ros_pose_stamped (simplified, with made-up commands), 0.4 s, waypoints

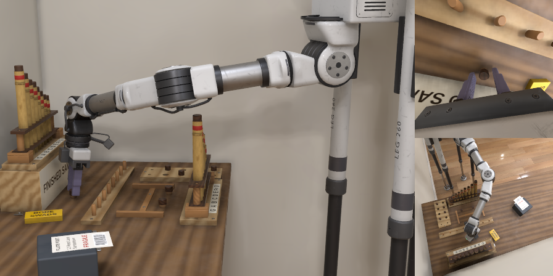R 825 -318 776, 14 2 -99, -18 98 0, 38. Base. Camera 898 1299 1308, -26 -93 -24, -96 27 -1
pose: {position: {x: 0.8248, y: -0.3178, z: 0.7760}, orientation: {x: -0.091, y: 0.993, z: 0.006, w: 0.071}}
gripper: {position: 0.0376}
base: {forward: 0.0000, left: 0.0000, turn_left: 0.000}

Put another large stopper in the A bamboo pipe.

pose: {position: {x: 0.8248, y: -0.3178, z: 0.7761}, orientation: {x: -0.091, y: 0.993, z: 0.005, w: 0.071}}
gripper: {position: 0.0176}
